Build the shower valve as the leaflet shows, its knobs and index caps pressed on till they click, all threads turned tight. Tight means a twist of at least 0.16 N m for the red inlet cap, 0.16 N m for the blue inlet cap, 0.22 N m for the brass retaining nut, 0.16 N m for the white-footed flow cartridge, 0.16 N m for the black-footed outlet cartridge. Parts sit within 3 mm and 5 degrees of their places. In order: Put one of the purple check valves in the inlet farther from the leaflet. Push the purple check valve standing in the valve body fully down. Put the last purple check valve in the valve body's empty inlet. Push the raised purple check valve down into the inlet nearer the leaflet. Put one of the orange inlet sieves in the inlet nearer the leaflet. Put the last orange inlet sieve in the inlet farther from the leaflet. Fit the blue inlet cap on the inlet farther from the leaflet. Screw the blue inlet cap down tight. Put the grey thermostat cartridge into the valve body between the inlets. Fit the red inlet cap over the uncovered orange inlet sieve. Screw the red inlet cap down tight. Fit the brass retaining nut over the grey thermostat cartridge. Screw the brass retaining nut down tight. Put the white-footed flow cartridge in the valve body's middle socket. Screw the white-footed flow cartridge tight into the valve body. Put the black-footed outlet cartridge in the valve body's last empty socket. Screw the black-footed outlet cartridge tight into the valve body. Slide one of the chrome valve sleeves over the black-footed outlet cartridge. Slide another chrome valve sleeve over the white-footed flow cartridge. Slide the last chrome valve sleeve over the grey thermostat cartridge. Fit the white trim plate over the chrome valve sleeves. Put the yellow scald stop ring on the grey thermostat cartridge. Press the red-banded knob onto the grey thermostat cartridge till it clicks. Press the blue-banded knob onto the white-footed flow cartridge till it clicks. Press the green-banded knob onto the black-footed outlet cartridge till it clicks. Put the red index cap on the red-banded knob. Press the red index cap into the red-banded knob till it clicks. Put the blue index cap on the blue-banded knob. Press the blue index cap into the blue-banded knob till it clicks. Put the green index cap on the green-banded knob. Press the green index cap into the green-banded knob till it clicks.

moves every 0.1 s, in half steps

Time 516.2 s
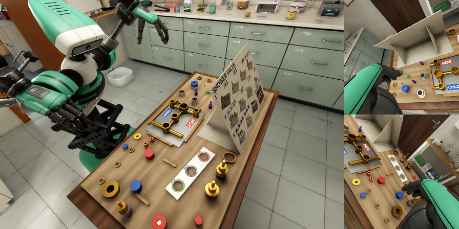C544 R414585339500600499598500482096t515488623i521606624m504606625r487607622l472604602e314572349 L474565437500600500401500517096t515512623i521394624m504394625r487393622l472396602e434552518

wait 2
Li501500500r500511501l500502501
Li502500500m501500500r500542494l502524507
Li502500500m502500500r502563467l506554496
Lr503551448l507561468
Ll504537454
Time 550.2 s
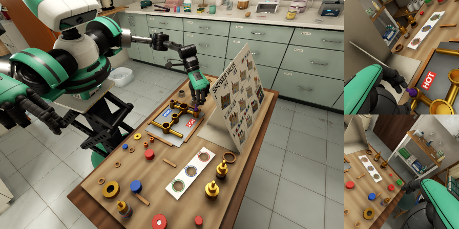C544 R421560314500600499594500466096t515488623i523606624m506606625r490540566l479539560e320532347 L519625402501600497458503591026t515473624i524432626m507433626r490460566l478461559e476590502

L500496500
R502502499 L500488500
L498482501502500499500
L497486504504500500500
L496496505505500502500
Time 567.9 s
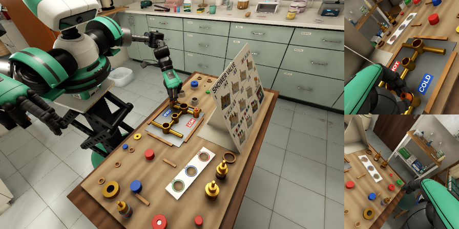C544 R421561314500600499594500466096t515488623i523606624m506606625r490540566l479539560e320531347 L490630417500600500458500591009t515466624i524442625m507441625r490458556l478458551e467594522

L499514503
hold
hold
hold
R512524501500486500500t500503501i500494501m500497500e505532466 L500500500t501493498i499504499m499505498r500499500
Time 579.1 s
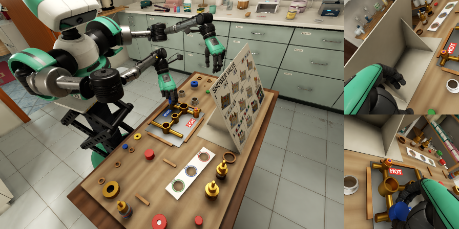C544 R491632416500600500526500403029t514524624i524567625m506568625r490543556l478542551e441574369 L542604440500600500458500591047t515484625i524422625m506422625r490460566l479461560e474582515

R499500503500522500500
hold
hold
R499496503t503515497i499492498m500492498
R499494503500492500500t501504499i500498499m500498499
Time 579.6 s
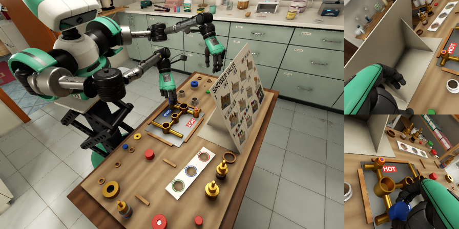C544 R491632416500600500516500401029t514524624i524567626m506568625r490543556l478542551e441575371 L542604440500600500458500591047t515484625i524422625m506422625r490460566l479461560e474582515

R499494503500458500500t500499500i500501500m500501500e495466473
R499494503500422500500t499498500m500501500e487444448
R498496501500404500500t499498500i500502500m500501500
R497498499500400500500t499498500i500502500m500502500
R499500498500398500500t499495500i500508500m500506500r500499502l500499501
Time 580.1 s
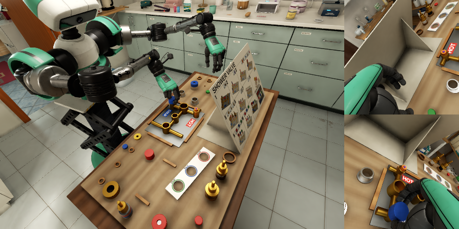C544 R490632416500600500567500426034t514521624i524570626m505571625r490543556l478542551e437566358 L542604440500600500458501591047t515484625i524422625m506422625r490460566l479461560e474582515

R500498500500398500500t500496500i499508500m501507500r500500504l500498504
R500498500500400500500i500505500m501504500r500499503l501497504e455492422
R499498498503400501500t501499500i500501500r500498506l501499505
R497500499503400501500i500499500m500499500e454498438
R499500498502402499500r500500504l500500503
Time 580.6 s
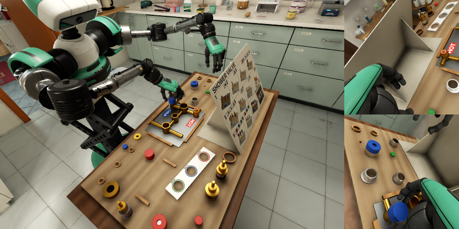C544 R490632416499600499598501519044t515517624i524577626m506577625r490540563l478539557e426564339 L542604440500600500458500591047t515484625i524422625m506422625r490460566l479461560e474582515

R502498499502408499500r500500502
R504498498501418502500r500500502l500500502
R502498499501422502500
R500500500503422501500l501500501
R500500500502422499500r500500501
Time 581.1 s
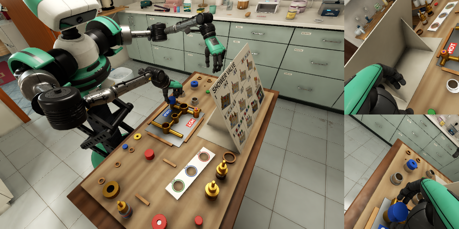C544 R490632416500600499562501578044t515517624i524577626m506577625r490540565l478539559e423569334 L542604440500600500458500591047t515484625i524422625m506422625r490460566l479461560e474582515

R502500499500414500500
R500500500500404500500
R498500501500400500500
R500500500500398500500
R501500502500398500500e552504590
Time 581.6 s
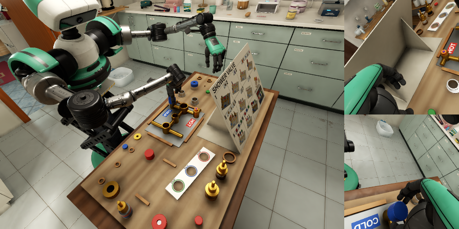C544 R490632416500600499475501597044t515517624i524577626m506577625r490540566l479539559e432579347 L542604440500600500458500591047t515484625i524422625m506422625r490460566l479461560e474582515

R501500502500398500500
R500498500499398498500
R500498500497400499500e530484610
R500498500497432499500
R499498498497472499500
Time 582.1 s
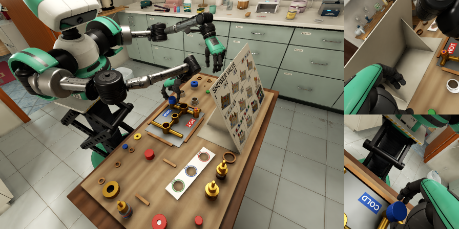C544 R490632416500600501411499546044t515517624i524577626m506577625r490540566l479539559e441577372 L542604440500600500458500591047t515484625i524422625m506422625r490460566l479461560e474582515

hold
R501500497497500499500
hold
hold
Rt500501500i500497500m500498500
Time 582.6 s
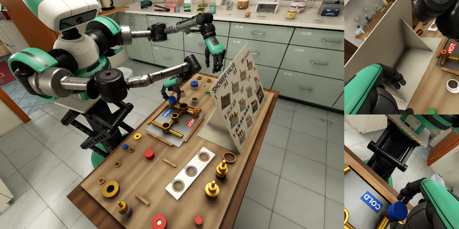C544 R490632416500600500410500544044t515517624i524577626m506577625r490540566l479539559e442577373 L542604440500600500458500591047t515484625i524422625m506422625r490460566l479461560e474582515

Rt500505500i500494500m500495500
Rm500495500
R499500498500508500500t500504500i500494500m500495500
R500500500500542500500t500504500i500494500m500495500
R500500500499578498500i500497500m500495500e478508414
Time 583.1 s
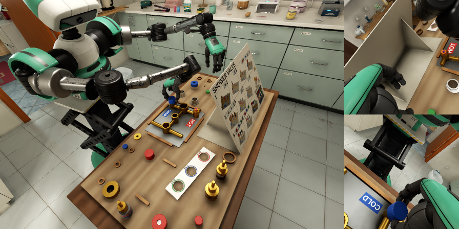C544 R490632416500600499416501555033t515522624i524570626m506570625r490540566l479539559e441578369 L542604440500600500458500591047t515484625i524422625m506422625r490460566l479461560e474582515

R499500498500596500500t500499500i500499499m500495500
R499500498502600499500t501506499i499494499m500497499r500500499e456504394
R500500500502602499500t502513497i499491498m500494497r500500497l500500498
R502500499502602499500t502520495i498489497m500492496
R501500497502602499500r500500497l501500497e451476424
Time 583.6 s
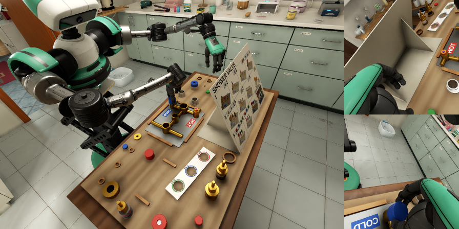C544 R490632416500600499491501600030t515523624i524567626m506568625r490540564l479539558e430579344 L542604440500600500458500591047t515484625i524422625m506422625r490460566l479461560e474582515

R499500498502600499500i498489497m499491497r500500497
R500498500502592499500r500500497l501501498
R500498500500584500500r500500497l500500498
R500500500500580500500e490462489
R500498500500580500500m500491497r500501497l500500498e495494496
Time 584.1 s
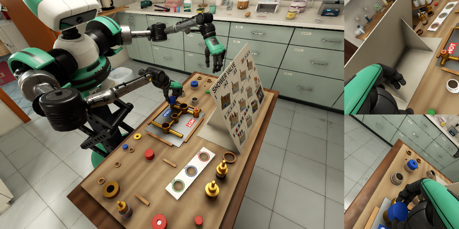C544 R490632416500600499561501579029t515524624i524567625m506568625r490540560l479540555e423568334 L542604440500600500458500591047t515484625i524422625m506422625r490460566l479461560e474582515

R500498500500582500500
R500498500500590500500r500501498l500501498
R500498500500598500500
R500498500500602500500r500501498l500501498
R498498501499604498500
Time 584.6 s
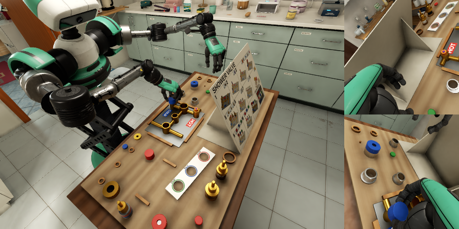C544 R490632416499600501600501501029t514524624i524567625m506568625r490541557l478541552e428570340 L542604440500600500458500591047t515484625i524422625m506422625r490460566l479461560e474582515

R498498501497604499500e550508575
R498498501498602501500r499502499l500501499
R498498501499602503500e540516585
R498498501499602503500e535512588
R499498503498602501500
